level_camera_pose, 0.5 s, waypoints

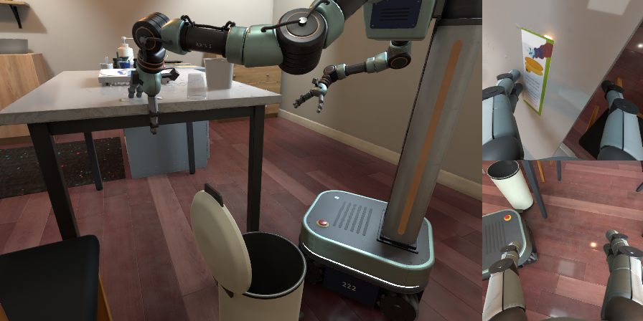R 347 288 1395, -58 67 -46, -64 -3 77, 126, tips 0 -75 146, 12 74 147, -12 74 147. L -272 173 756, -34 84 43, 52 55 -66, 126, tips 0 71 146, 12 -71 146, -12 -71 146. Camera 896, 1 39 92, 100 -2 0
R587572599442567454436497577126t500500500i500500500m500500500 L432543439466584543552555434126t500500500i500500500m500500500

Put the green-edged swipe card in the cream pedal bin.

L435544436461582541557557440124t500500499i500503501m500501501
